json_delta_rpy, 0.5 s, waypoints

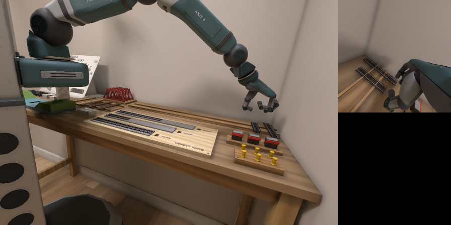R 598 -525 90, 20 7 -98, 48 -87 4, 23, tips 16 21 106, 17 73 107, 6 44 74. Base. Camera -48 -694 226, 68 68 -27, 72 -69 8

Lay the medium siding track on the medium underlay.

{"arm": {"position": {"x": 40.3, "y": -4.8, "z": -20.5}, "rotation": {"roll": 5.1, "pitch": -4.4, "yaw": -6.5}, "thumb": {"thumb_x": 0.0, "thumb_y": 0.1, "thumb_z": -0.1}, "index": {"index_x": 0.0, "index_y": -0.8, "index_z": 0.5}, "middle": {"middle_x": 0.0, "middle_y": 0.0, "middle_z": -0.1}}, "base": {"forward": 0.0, "left": 0.0, "turn_left": 0.1}}
